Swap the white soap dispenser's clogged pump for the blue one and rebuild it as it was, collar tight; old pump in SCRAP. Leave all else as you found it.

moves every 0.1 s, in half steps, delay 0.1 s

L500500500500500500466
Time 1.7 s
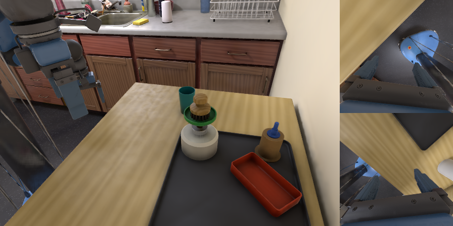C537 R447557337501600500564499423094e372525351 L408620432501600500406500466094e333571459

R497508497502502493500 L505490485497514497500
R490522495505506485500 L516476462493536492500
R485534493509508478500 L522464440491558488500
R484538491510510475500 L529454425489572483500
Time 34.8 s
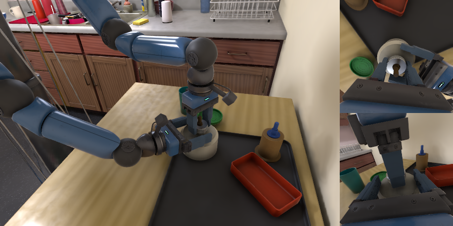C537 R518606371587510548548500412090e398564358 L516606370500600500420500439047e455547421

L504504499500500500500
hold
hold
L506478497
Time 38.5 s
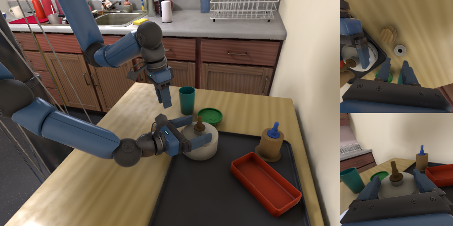C537 R518606371587510548548500412090e398564358 L491597398516598493465512593033e425572447

L549456449501552465500
L560482437505554465500
L565502430507552463500
L566514426509550460500
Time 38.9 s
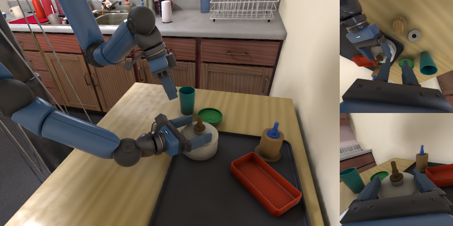C537 R518606371587510548548500412090e398564358 L499588388534593485502515599033e427571443

L564522426511546460500
L557532443510534470500
L543540462505520481500
L533544477501510492500
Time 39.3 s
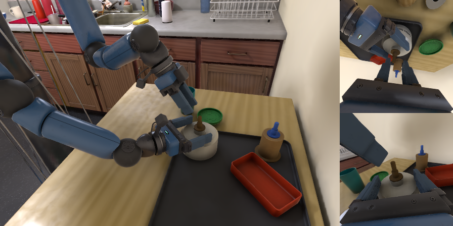C537 R518606371587510548548500412090e398564358 L513593373552582477539501592033e429569439

L525546488
L521540493500500500500
L517530494
L511518494
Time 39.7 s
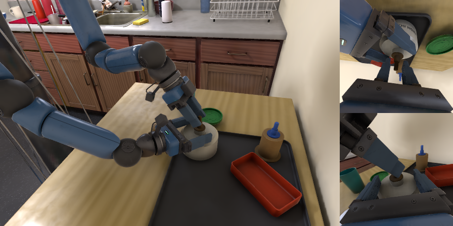C537 R518606371587510548548500412090e398564358 L517601370554581476541500591033e430569439

L508510497500500500474
hold
hold
hold
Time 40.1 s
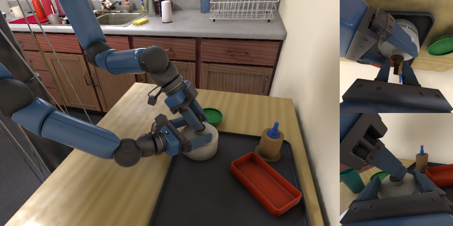C537 R518606371587510548548500412090e398564358 L518603370554581476541500591030e430569438

hold
hold
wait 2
L504494499
L504486499
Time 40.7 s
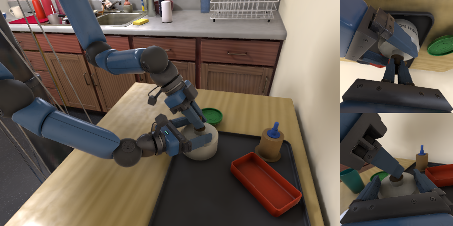C537 R518606371587510548548500412090e398564358 L518603370554581476541500591014e430569439

L504474497
L504466497
L504460497
L502452500
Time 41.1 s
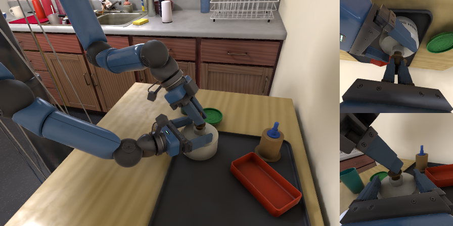C537 R518606371587510548548500412090e398564358 L518597370553581476541500591014e431568438

L502454500
L502464500
L504492499
hold
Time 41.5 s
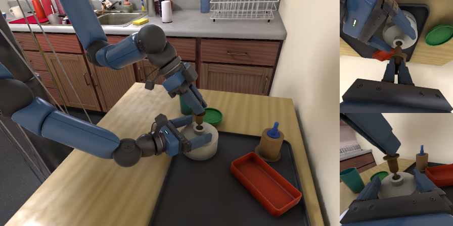C537 R517606371587510548548500412090e398564358 L518589370554581476541500591014e432567436

hold
hold
R496526501 L504478499
R496520499 L506452497496496503500
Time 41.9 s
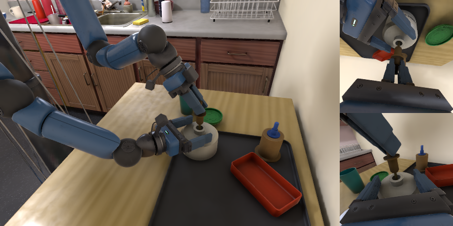C537 R518606371587510548548500412090e398564358 L518589370554581476541500591014e432567436

R498514498 L518448485480476513500
R500508498 L531456473461454524500
R500502500 L540470466450442531500
R502496500 L544484466446436534500
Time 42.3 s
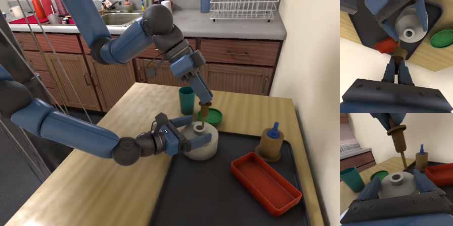C537 R517606371587513548548500412090e395566359 L524577365549582470510528595014e440562431

R500492500 L542492466447434536500
R498488500 L538494466449434538500
L538494466449436538500
R498496500 L539496464449436540500
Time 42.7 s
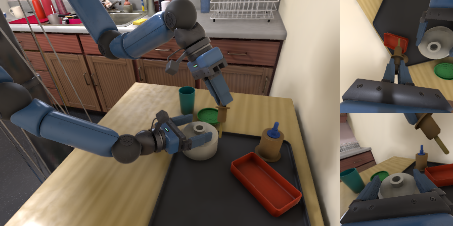C537 R517605371587514548548500412090e394566359 L533576357543582461454557569014e449555427

L541500464452434543500
L541500464454434547500
R502500500 L541500464454436547500
L540498466456436549500
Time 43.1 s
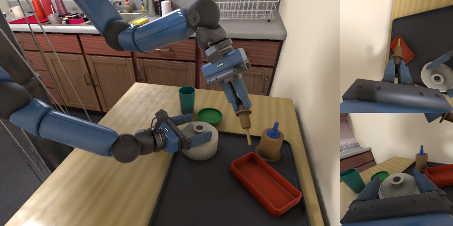C537 R517605371587514548548500412090e394566359 L542576349536580452413548515014e458547423

L540498466459436550500
L538498466461440550500
L532498471466448543500
L525498478475460534500
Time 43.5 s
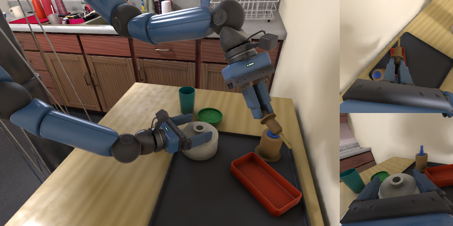C537 R517604371587514548548500412090e394566359 L550575342531578445406514468014e465537420

L512500488487478520500
hold
hold
hold
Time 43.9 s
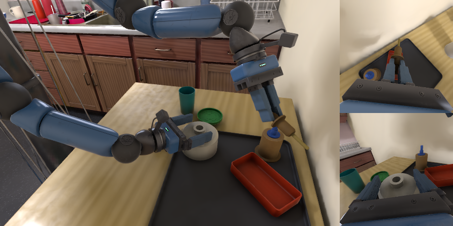C537 R518604371587514548548500412090e394566359 L552575340529577443411500454014e469531419

hold
hold
L498498500
L494496501
hold
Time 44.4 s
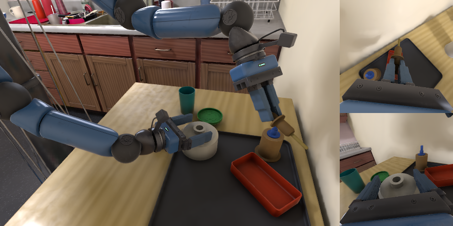C537 R518604371587514548548500412090e394566359 L552575340529577443411500455014e469532419

hold
hold
hold
L500502500
R500498500e496510501 L500506500e498510502
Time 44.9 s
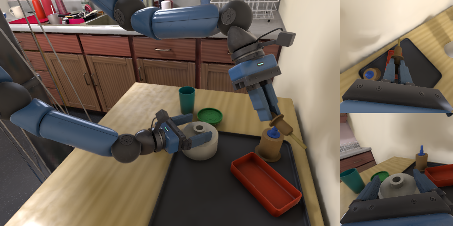C537 R517604371587514548548500412090e394566359 L551575340529577443411500455014e469532419

Re492520501 L500512502e498518502
Re490526501 L500518502e500522502
Re490528501 L500522500e500524500
Re488532502 L500526500e498528500
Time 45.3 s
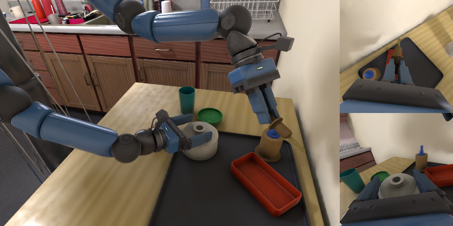C537 R518604371587514548548500412090e392572359 L552579340529577443411500455014e469536419

Re488536502 L498530500e498534500
Re490540501 L498534500e498536500
Re490542501 L500536500e500538500
Re490544501 L500538500e500540500
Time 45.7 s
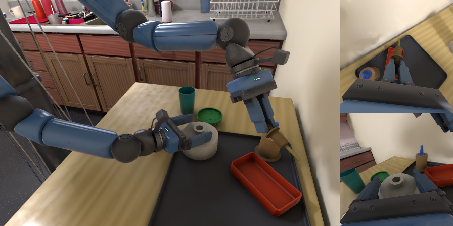C537 R518604371587514548548500412090e390580360 L551586340529577443411500455014e468544419

Re492544501 L500540500e500542500
Re494544501 L500540500e500542500
Re496544501 L500540500e500542500
Re496542501 L500540500e500544500
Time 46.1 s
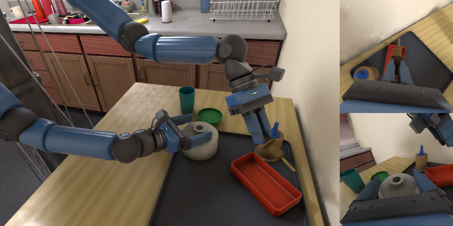C537 R517604371587514548548500412090e389590360 L552595340529577443411500455014e469553419

Re498542500 L500540500e498544500
Re500540500 L498538500e498542500
Re500538500 L498536500e498540500
Re502534500 L500534500e500536500
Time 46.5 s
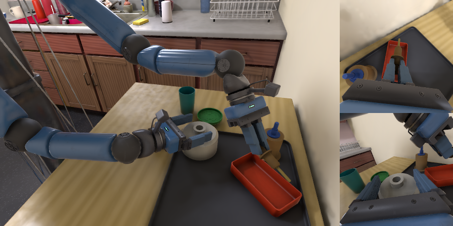C537 R518604371587514548548500412090e388599360 L551604340529577443411500455014e468563419

Re502530500 L500530500e500530500
Re502524500 L500524500e500526500
R498500500e502520500 L500520500e500522500
Re502516500 L500516500e500518500
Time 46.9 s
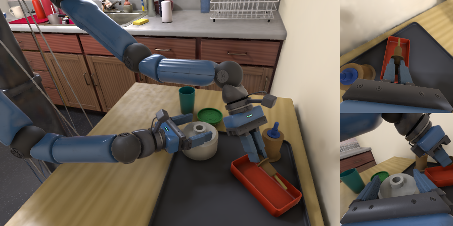C537 R518604371587514548548500412090e389605360 L552611340529577443411500455014e469568419

L498512500e498514500
R500500500 L498506500
hold
hold
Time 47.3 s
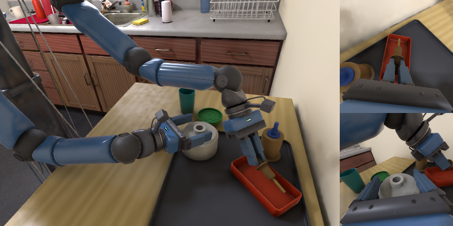C537 R517604371587514548548500412090e389607360 L552613340529577443411500455014e469570419

hold
L498516500
L498532500498498500500
L498536500
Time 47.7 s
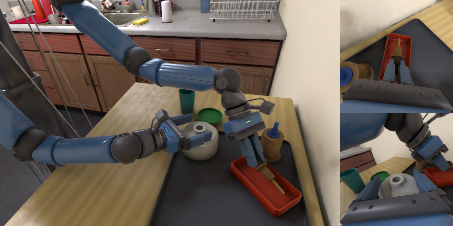C537 R517604371587514548548500412090e389607360 L551616340529576442411499454014e468571419

L498534500500498498500
L498528500
L498520500500500500510
hold
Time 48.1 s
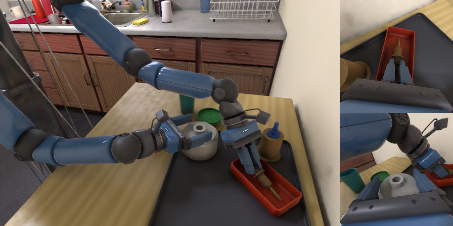C537 R517604371587514548548500412090e389607360 L551622340530576443411500454014e468571419

hold
hold
L498500500
hold
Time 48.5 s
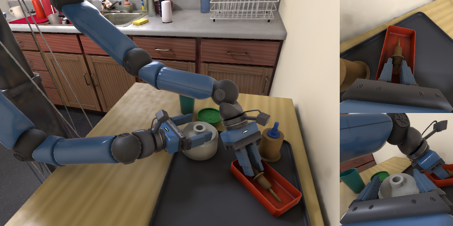C537 R517604371587514548548500412090e389607360 L551623340530576442411500454024e468571419

hold
hold
L500500500
L500486500
L500462500
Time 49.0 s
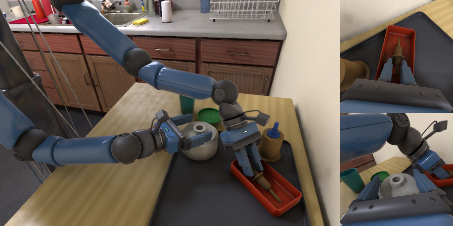C537 R517604371587514548548500412090e389607360 L551623340530576443411500454024e468571419

L500442500497498496508
L500428500493496493500
L504418501486494486500
L509410505479488477500
